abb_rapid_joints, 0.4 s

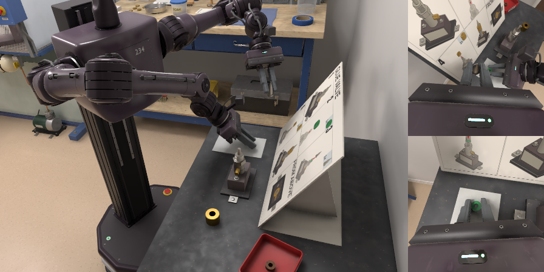R joints 108 0 -114 105 -42 -28 -28, 462 169 22, 53 44 -73, 63 -77 -1, 20. L joints -36 88 60 131 -63 9 -79, 468 251 181, 57 -42 -71, -60 -80 0, 14. Torso joints 623. Base. Camera 937 -513 670, -57 56 -60, 74 67 -7
T_ROB_R: MoveAbsJ [108.3,0.3,-114.2,105.4,-42.3,-27.7,-28.1], vmax, fine, tool0;
T_ROB_R: g_MoveTo 20.4;
T_ROB_L: MoveAbsJ [-36.1,88.5,59.9,130.9,-63.2,9.5,-79.2], vmax, fine, tool0;
T_ROB_L: g_MoveTo 14.4;
Set_torso [623.3];
Set_base [0.0,0.0,0.0];

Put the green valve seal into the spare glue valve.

T_ROB_R: MoveAbsJ [111.0,0.9,-113.2,106.5,-43.5,-25.7,-26.6], vmax, fine, tool0;
T_ROB_R: g_MoveTo 17.9;
T_ROB_L: MoveAbsJ [-36.1,88.4,59.9,131.0,-63.2,9.4,-79.2], vmax, fine, tool0;
T_ROB_L: g_MoveTo 11.8;
Set_base [-0.2,0.1,0.0];
